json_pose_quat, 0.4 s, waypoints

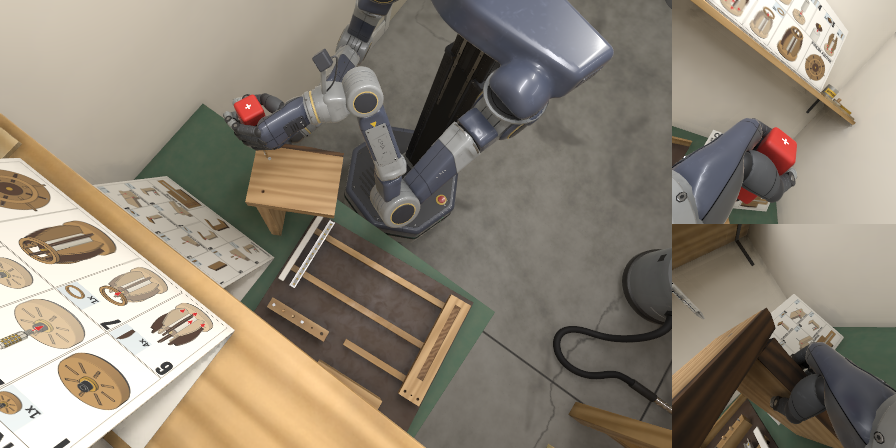R 549 -23 1068, 62 72 -32, 76 -64 3, 22, tips 15 25 125, 21 62 125, 4 62 125, -13 61 122, -28 60 109. L 564 -48 1383, 50 -83 -25, -86 -51 -4, 9, tips 17 -29 122, 20 -59 123, 5 -47 122, -12 -53 121, -28 -71 109. Base. Camera 632 376 2103, -14 -20 -97, -82 57 0
{"right": {"position": [0.549, -0.023, 1.068], "rotation": [0.236, -0.733, -0.350, -0.534], "gripper": 0.022, "thumb": [0.015, 0.025, 0.125], "index": [0.021, 0.062, 0.125], "middle": [0.004, 0.062, 0.125], "ring": [-0.013, 0.061, 0.122], "little": [-0.028, 0.060, 0.109]}, "left": {"position": [0.564, -0.048, 1.383], "rotation": [0.289, 0.682, -0.401, 0.539], "gripper": 0.009, "thumb": [0.017, -0.029, 0.122], "index": [0.020, -0.059, 0.123], "middle": [0.005, -0.047, 0.122], "ring": [-0.012, -0.053, 0.121], "little": [-0.028, -0.071, 0.109]}, "base": [0.000, 0.000, 0.000]}

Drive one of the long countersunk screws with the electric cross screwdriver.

{"right": {"position": [0.548, -0.022, 1.068], "rotation": [0.233, -0.732, -0.353, -0.534], "gripper": 0.007, "thumb": [0.022, 0.065, 0.108], "index": [0.020, 0.043, 0.118], "middle": [0.004, 0.054, 0.122], "ring": [-0.013, 0.057, 0.121], "little": [-0.027, 0.058, 0.109]}, "left": {"position": [0.602, 0.018, 1.384], "rotation": [0.253, 0.684, -0.389, 0.563], "gripper": 0.000, "thumb": [0.020, -0.053, 0.115], "index": [0.020, -0.048, 0.120], "middle": [0.005, -0.046, 0.121], "ring": [-0.012, -0.052, 0.121], "little": [-0.027, -0.069, 0.109]}}
